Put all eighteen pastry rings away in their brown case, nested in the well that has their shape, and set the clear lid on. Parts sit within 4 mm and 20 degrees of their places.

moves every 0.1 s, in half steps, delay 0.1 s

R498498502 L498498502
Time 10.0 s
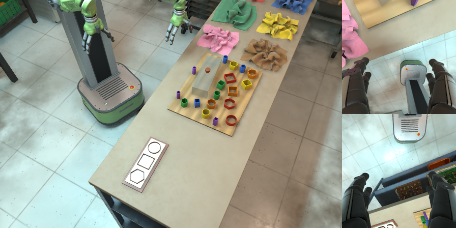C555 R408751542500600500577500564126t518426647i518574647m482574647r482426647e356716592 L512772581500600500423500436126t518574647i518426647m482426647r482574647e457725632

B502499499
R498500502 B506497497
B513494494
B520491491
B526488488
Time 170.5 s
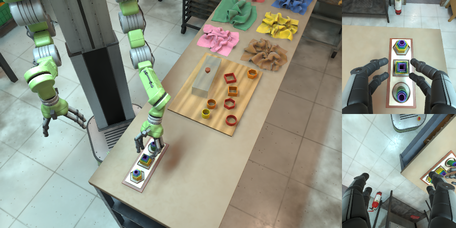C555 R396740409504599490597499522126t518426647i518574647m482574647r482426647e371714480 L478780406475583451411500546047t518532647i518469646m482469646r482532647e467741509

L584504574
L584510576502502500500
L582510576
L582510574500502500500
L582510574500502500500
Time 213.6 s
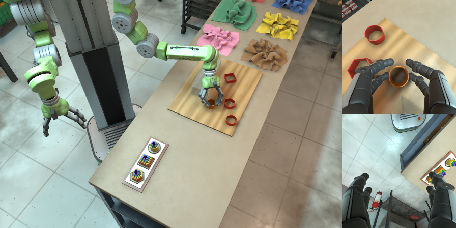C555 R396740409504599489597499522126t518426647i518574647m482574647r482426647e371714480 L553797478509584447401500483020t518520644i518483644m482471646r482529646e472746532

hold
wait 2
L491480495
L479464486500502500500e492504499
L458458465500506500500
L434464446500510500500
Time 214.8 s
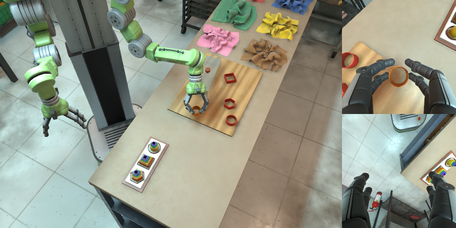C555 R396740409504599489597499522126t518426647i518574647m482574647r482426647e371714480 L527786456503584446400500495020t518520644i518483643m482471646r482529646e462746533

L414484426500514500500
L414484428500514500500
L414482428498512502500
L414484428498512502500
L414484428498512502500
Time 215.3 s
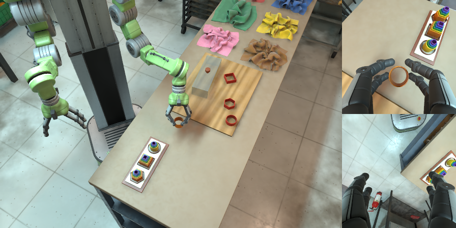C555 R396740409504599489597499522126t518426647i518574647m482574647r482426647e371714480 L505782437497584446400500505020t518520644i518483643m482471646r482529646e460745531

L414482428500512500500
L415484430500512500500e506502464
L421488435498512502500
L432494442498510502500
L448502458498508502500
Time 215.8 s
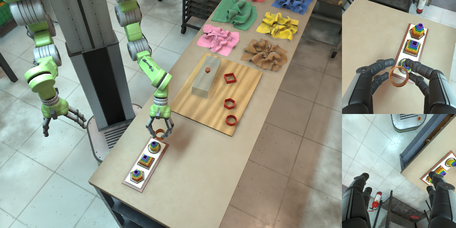C555 R396740409504599489597499522126t518426647i518574647m482574647r482426647e371714480 L484779419492584446401500515020t518520644i518483643m482471646r482529646e461745523

L467512474500506500500
L483512490
L494506497
L500502502
hold
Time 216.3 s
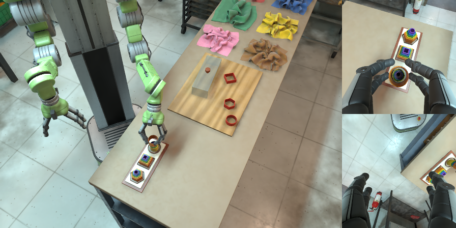C555 R396740409504599489597499522126t518426647i518574647m482574647r482426647e371714480 L479781415491584447402500518020t518520644i518483643m482471646r482529646e461745520

hold
hold
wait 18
L500516502
L498532502
L498534504
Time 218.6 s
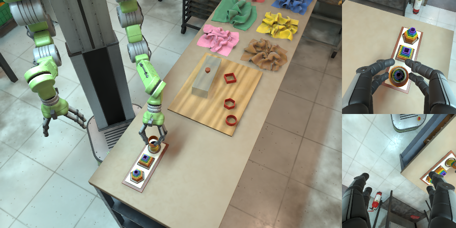C555 R396740409504599489597499522126t518426647i518574647m482574647r482426647e371714480 L479785415491584447402500518020t518520644i518483643m482471646r482529646e461745521

L498522502500500500500
L500522502
L500528502
L500530502
L500528502
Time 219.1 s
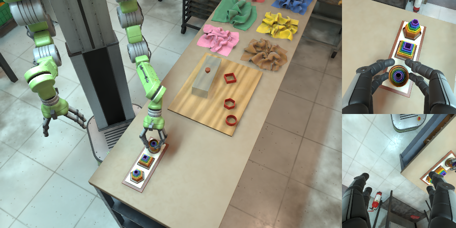C555 R396740409504599489597499522126t518426647i518574647m482574647r482426647e371714480 L479792415490584447402500518020t518520644i518483643m482471646r482529646e461746522

L500522502
L500512502
Lt500504501i500496501m500508498r500492498
Lt500510502i500488503m500501500r500500499
Lt500514502i500483503m500495500r500505500
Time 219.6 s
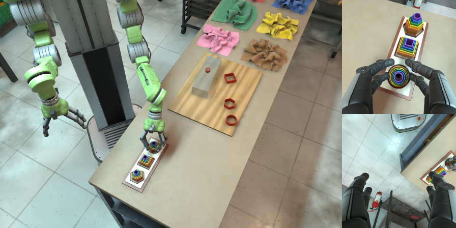C555 R396740409504599489597499522126t518426647i518574647m482574647r482426647e371714480 L479795415491584447402500518029t518524645i518479644m482471646r482530646e461747522

Li500486502m500494500r500506500
Lt500506501m500494501r500505501
Lm500497500r500502500
hold
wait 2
L500474502
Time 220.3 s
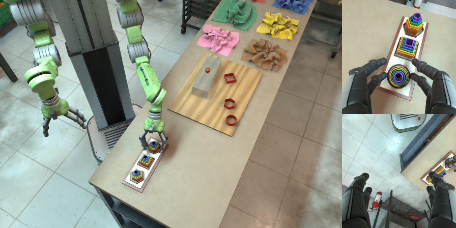C555 R396740409504599489597499522126t518426647i518574647m482574647r482426647e371714480 L479795415491584447402500518053t518535647i518466646m482465646r482535646e461747522

L504450504
L521434514
L539436529t500503499i500497500m500498500r500503500
L566450544t500504499i500496500m500497500r500504500
L584474558t500503500
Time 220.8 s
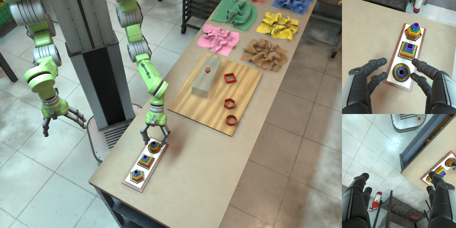C555 R396740409504599489597499522126t518426647i518574647m482574647r482426647e371714480 L485782419491584447402500518056t518536646i518464646m482464646r482536646e462744523

L593496565
L597506565
L597510563
L597510563500502498500
L595510565
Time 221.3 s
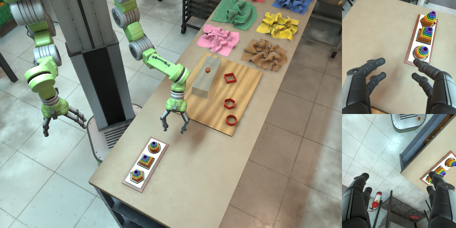C555 R396740409504599489597499522126t518426647i518574647m482574647r482426647e371714480 L509782435490584446402500518060t518538647i518462646m482462646r482538646e466744526

L595510565
L595510565e541502495
L595510565
L595508563
L595508565
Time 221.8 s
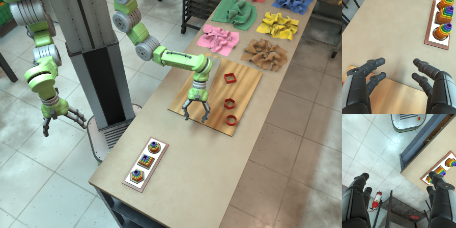C555 R396740409504599489597499522126t518426647i518574647m482574647r482426647e371714480 L534785452490584446402500519061t518538647i518462646m482462646r482538646e477743525

L595510565500500500500
L595510565
L595508563
L594508563502500498500
L586510560
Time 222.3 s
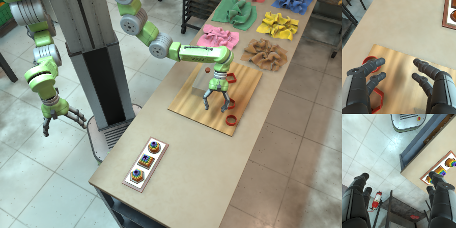C555 R396740409504599489597499522126t518426647i518574647m482574647r482426647e371714480 L559788468489583446402500520061t518538647i518462646m482462646r482538646e495737525

L575512553
L556516541
L535516526
L515512512
L504506504
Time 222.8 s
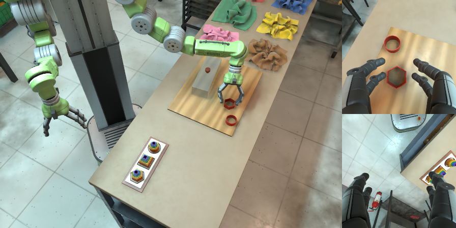C555 R396740409504599489597499522126t518426647i518574647m482574647r482426647e371714480 L575792479489584446402500520061t518538647i518462646m482462646r482538646e506732527

hold
hold
hold
L498514500
L500530502t500497500i500503500m500503500r500497500
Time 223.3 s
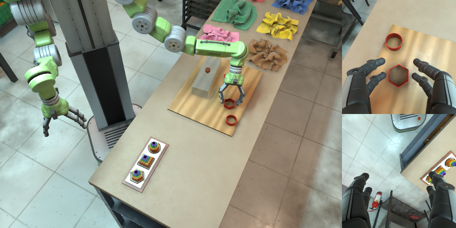C555 R396740409504599489597499522126t518426647i518574647m482574647r482426647e371714480 L575793479490584447402500520061t518538647i518462646m482462646r482538646e507732527

L498526502t500492500i500508500m500508500r500492500
L498512502500500500500t500488500i500512500m500512500r500488500
Lt500496500i500503500m500504500r500496500
Lt500499499i500503499m500505499r500495499
Lt500497498i500506498m500510498r500490498
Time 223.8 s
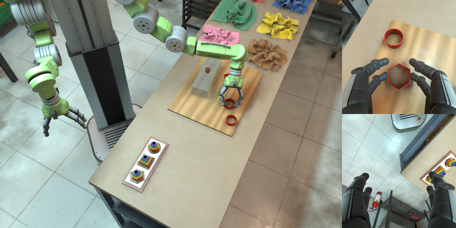C555 R396740409504599489597499522126t518426647i518574647m482574647r482426647e371714480 L576797479489584447402500520043t518529647i518470646m482467647r482534647e507732527

L498500500t500494498i500510498m500513497r500487497
hold
hold
hold
hold
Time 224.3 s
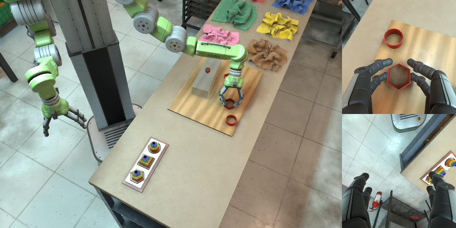C555 R396740409504599489597499522126t518426647i518574647m482574647r482426647e371714480 L575798479489584447402500520029t518524645i518480644m482468646r482533646e507732527

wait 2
L489480495
L478462483
L454456463500498500500
L428464442500496500500
L410474427498494500500
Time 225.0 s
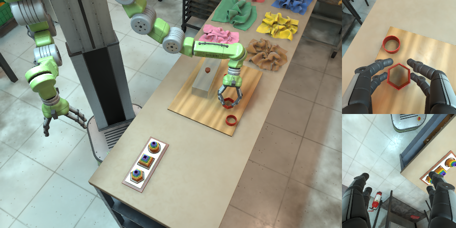C555 R396740409504599489597499522126t518426647i518574647m482574647r482426647e371714480 L569791473490584447402500519029t518524645i518480644m482468646r482533646e499736525

L406482423498494500500
L408486423498494502500e435530489
L410488423500494502500
L410488425
L408488423498496500500
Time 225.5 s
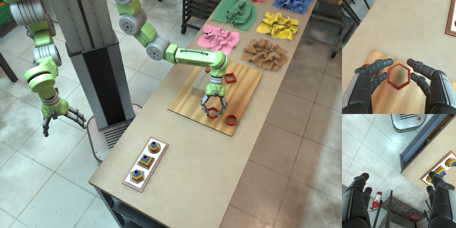C555 R396740409504599489597499522126t518426647i518574647m482574647r482426647e371714480 L546787453493584447401500513029t518524645i518480644m482468646r482533646e481742522

L408486423498494500500
L408488425498494502500
L408486425498494502500
L408488425498494500500
L408488423500494500500
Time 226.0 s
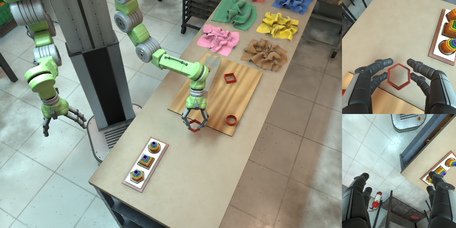C555 R396740409504599489597499522126t518426647i518574647m482574647r482426647e371714480 L523784433496584446400500507029t518524645i518480644m482468646r482533646e471744521

L410488423500496500500
L410488423498496502500
L410488425498494502500
L408486425498494500500
L408486425500494500500
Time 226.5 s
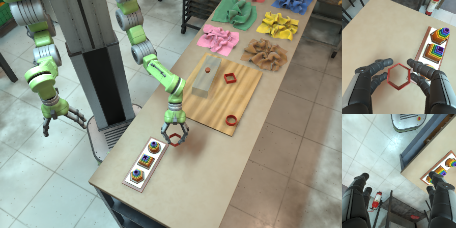C555 R396740409504599489597499522126t518426647i518574647m482574647r482426647e371714480 L500782413499584446400500502029t518524645i518480644m482468646r482533646e466742514

L410486425500494500500
L410486425498494500500
L410488425498494500500e480488443
L412488426500496502500e478482441
L417492430500496502500e477480439
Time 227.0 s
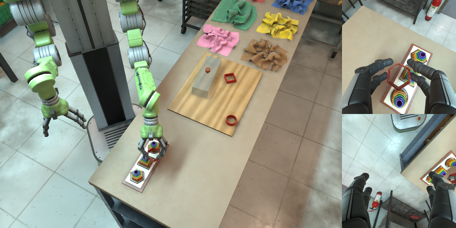C555 R396740409504599489597499522126t518426647i518574647m482574647r482426647e371714480 L477779393502584446400501497029t518524645i518480644m482468646r482533646e461738500

L424500439500496500500
L444510457498496500500
L467516474
L485516490
L496508500
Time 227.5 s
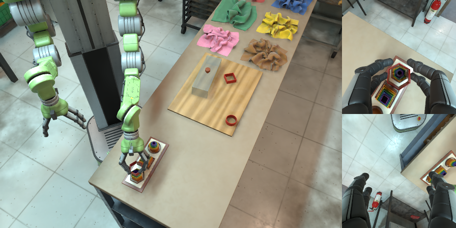C555 R396740409504599489597499522126t518426647i518574647m482574647r482426647e371714480 L462781380504584446400500494029t518524645i518480644m482468646r482533646e457735491

hold
hold
hold
hold
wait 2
L502498502
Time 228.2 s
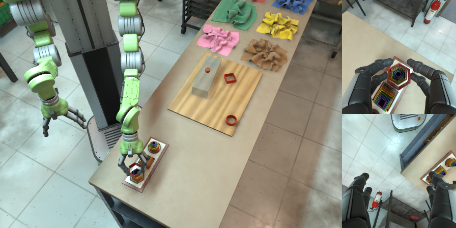C555 R396740409504599489597499522126t518426647i518574647m482574647r482426647e371714480 L462782380504584445400500494029t518524645i518480644m482468646r482533646e457735492

hold
L502498504
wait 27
L502514500500498498500
L504530498500496498500
L504530498498496498500
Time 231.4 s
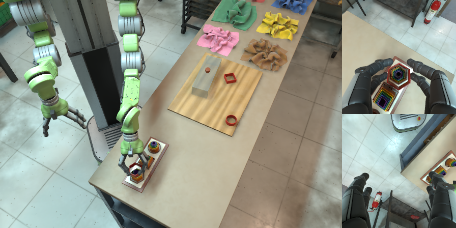C555 R396740409504599489597499522126t518426647i518574647m482574647r482426647e371714480 L463784380505584446400501493029t518524645i518480644m482468646r482533646e457736491

L502520500
L500516502
L500516504
L500520504500502500500
L502524504500504500500
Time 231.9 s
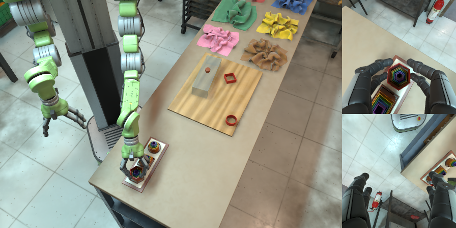C555 R396740409504599489597499522126t518426647i518574647m482574647r482426647e371714480 L463789380506583445400501492029t518524645i518480644m482468646r482533646e457736492

L502524502500504500500
L500518500
L500516502
L500514502
Lt500504501i500495501m500507499r500492499
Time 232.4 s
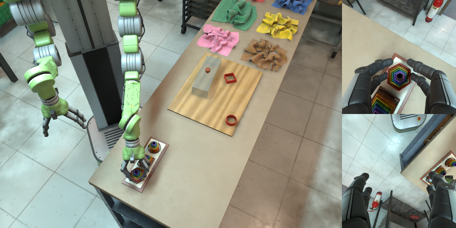C555 R396740409504599489597499522126t518426647i518574647m482574647r482426647e371714480 L463795380505583445400501494029t518524645i518480644m482468646r482534646e457737491

Lt500510502i500488502m500499501r500499500
Lt500513502i500483502m500494501r500504501
Lt500510501m500493501r500504501
Lm500494500r500504500
Lm500497500r500502500
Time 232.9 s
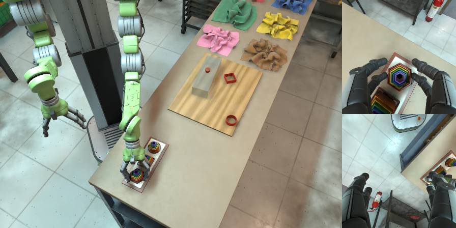C555 R396740409504599490597499522126t518426647i518574647m482574647r482426647e371714480 L463796380505584445400501494057t518537647i518464646m482463647r482538647e457737491

Lm500499500
hold
hold
L500476502
L503450506
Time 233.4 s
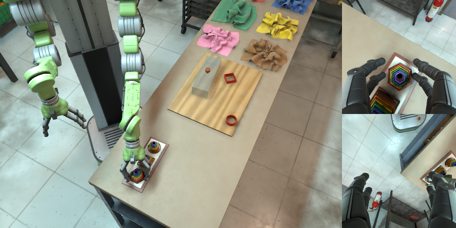C555 R396740409504599489597499522126t518426647i518574647m482574647r482426647e371714480 L463796380505584445400502494060t518538647i518462646m482461647r482539647e457737491

L514426518500496500500
L528424535500488500500
L546438556500480500500
L562462575500474502500
L573484585500472500500
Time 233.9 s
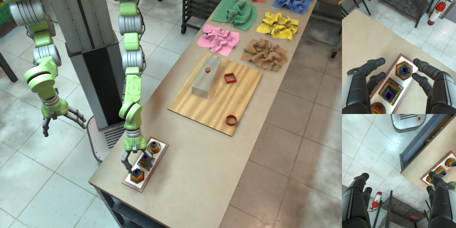C555 R396740409504599490597498522126t518426647i518574647m482574647r482426647e371714480 L470780388510583445401501484060t518538647i518462646m482461647r482539647e458739500

L576496589500470500500
L576502589502470500500
L574502589502468500500
L574502589500468500500
L574502591500468500500
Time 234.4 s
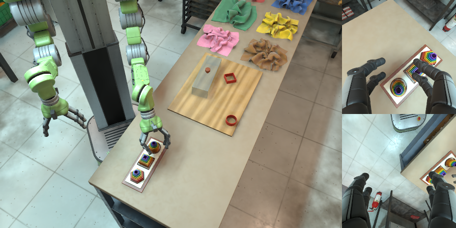C555 R396740409504599490597499522126t518426647i518574647m482574647r482426647e371714480 L489779410523583450409500459060t518538647i518462646m482461647r482539647e460743518

L574502589500470498500
L574502589502470498500
L574502589502468500500e495512542
L574502591500468500500
L574502589500468500500
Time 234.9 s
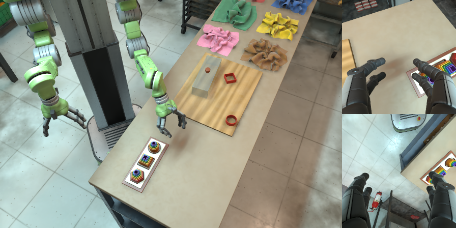C555 R396740409504599489597499522126t518426647i518574647m482574647r482426647e371714480 L508779433535583457423500436060t518538647i518462646m482461647r482539647e458745530

L574502589502470498500
L572500589502470498500
L572502591500470500500
L572500589500468500500
L572500589500468498500
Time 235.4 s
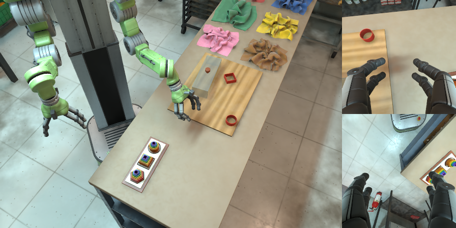C555 R396740409504599489597499522126t518426647i518574647m482574647r482426647e371714480 L528779456544584468442499418060t518538647i518462646m482461647r482539647e455745537

L572500589502468498500
L572502589502470500500
L572500589500470500500
L572500589500470498500
L572500591502468498500
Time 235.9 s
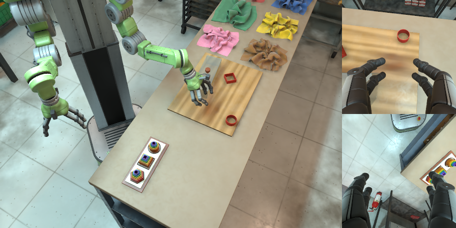C555 R396740409504599489597499522126t518426647i518574647m482574647r482426647e371714480 L546780479551584481466499406060t518538647i518462646m482461647r482539647e455745537

L572500591502468498500
L572500589500470500500
L573500587500470500500
L572500589502470498500
L572502589502470498500
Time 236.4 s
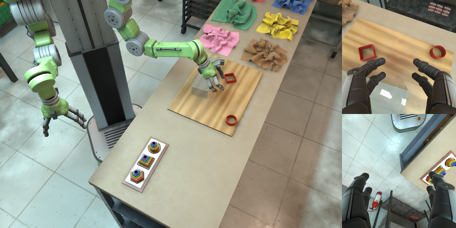C555 R396740409504599489597499522126t518426647i518574647m482574647r482426647e371714480 L565780502554584495492499400060t518538647i518462646m482461647r482539647e463745534

L570506588500470500500
L569512586500470500500
L560528575502474498500
L548544560502478498500
L526548535
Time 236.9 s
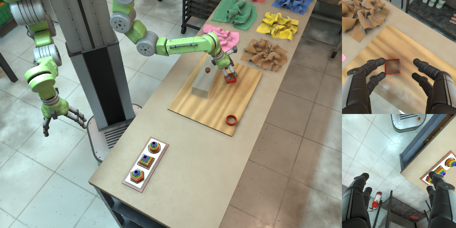C555 R396740409504599489597499522126t518426647i518574647m482574647r482426647e371714480 L582785524553584509517500401060t518538647i518462646m482461647r482539647e475744533

L512542515500494498500
L502526502
L498512500
L498502500
hold
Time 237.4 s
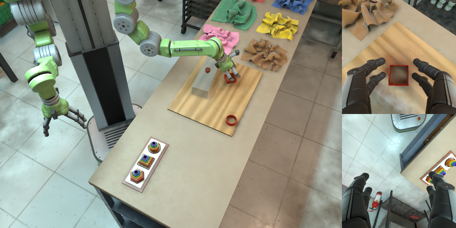C555 R396740409504599489597499522126t518426647i518574647m482574647r482426647e371714480 L585793527553584512521500402060t518538647i518462646m482461647r482539647e476744533

hold
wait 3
L496498500
hold
hold
hold
